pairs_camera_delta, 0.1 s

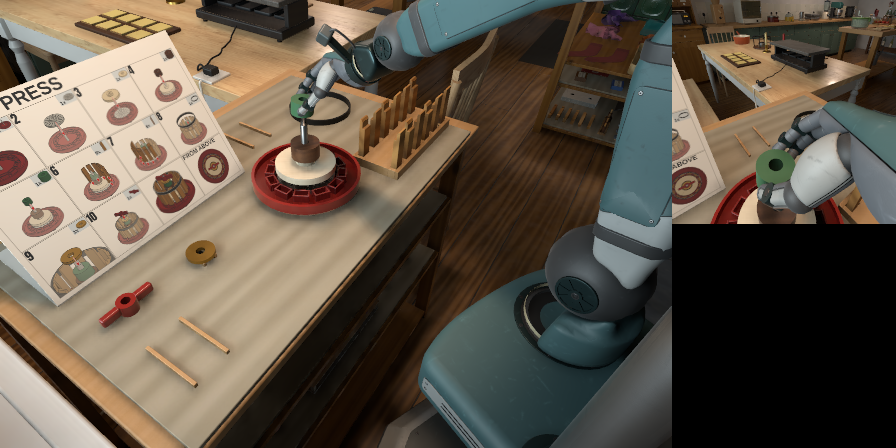R -56 -218 788, -64 56 52, 0 -68 73, 34, tips 15 21 124, 24 70 125, 6 71 125. Base. Camera 572, 0 -73 -68

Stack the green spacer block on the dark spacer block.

position x=-1 y=+4 z=+2 rotation rx=+0.1 ry=+0.3 rz=-2.5 grip=-16 thumb thumb_x=+0 thumb_y=+10 thumb_z=-2 index index_x=-1 index_y=-6 index_z=-1 middle middle_x=+0 middle_y=-5 middle_z=-1 | base forward=+0 left=+0 turn_left=+0.0
